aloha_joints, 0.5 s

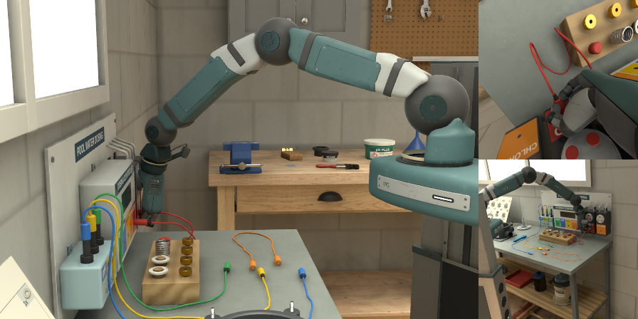R joints 56 63 67 34 -139, 415 -596 84, 3 -77 -64, 21 63 -75, 0, tips 20 37 105, 19 59 108, 7 45 63. Torso joints 758. Base. Camera 929 742 463, -50 -85 -17, -86 51 0
[0.984, 1.094, 1.176, 0.588, -2.421, 0.00, 0.020, 0.037, 0.105, 0.019, 0.059, 0.108, 0.007, 0.045, 0.063, 0.758, 0.000, 0.000, 0.000]

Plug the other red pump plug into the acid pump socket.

[0.984, 1.053, 1.274, 0.460, -2.354, 0.00, 0.021, 0.062, 0.087, 0.024, 0.034, 0.088, 0.007, 0.045, 0.063, 0.758, 0.000, 0.000, 0.001]
